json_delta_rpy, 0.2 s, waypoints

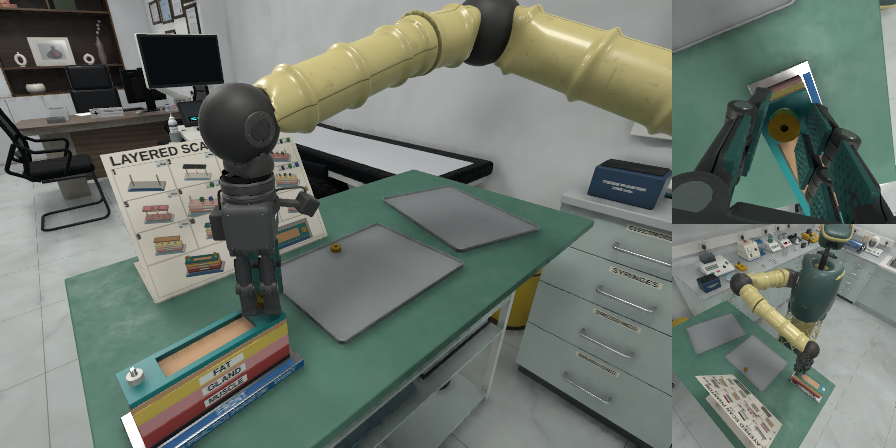R 704 110 130, 1 0 -100, -59 81 0, 34. Camera 404 385 431, 48 -75 -44, -85 -53 -2

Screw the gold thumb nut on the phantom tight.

{"arm": {"position": {"x": -0.6, "y": 0.2, "z": -0.3}, "rotation": {"roll": -0.5, "pitch": 0.0, "yaw": 12.0}, "grip": 0.11}}
